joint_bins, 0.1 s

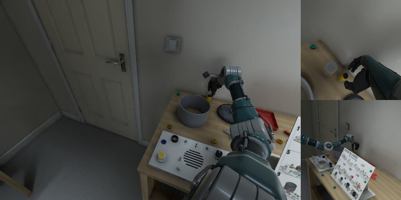R joints -1 63 43 52 43 -61 0, 328 -825 968, 3 -3 -100, 59 -81 4, 35, tips 15 22 125, 24 72 125, 6 72 125, -10 41 66, -21 39 60. Torso joints 761. Base. Head -46 40. Camera 109 -68 1492, 53 -55 -64, -72 -69 0

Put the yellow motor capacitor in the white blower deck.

131 127 125 123 128 133 125 91 128 128 128 128 128 128 128 128 128 128 128 128 128 128 128 128 128 128 128 128 128
